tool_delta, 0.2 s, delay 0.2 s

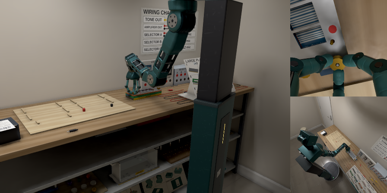R -72 447 1559, 0 100 0, -15 0 -99, 16, tips 0 -19 151, 14 8 150, -12 7 150. Base. Camera 503, 1 29 96, 100 -2 0

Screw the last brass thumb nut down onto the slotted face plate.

R500499499500500598484t500509495i489493493m510494494 B500500500
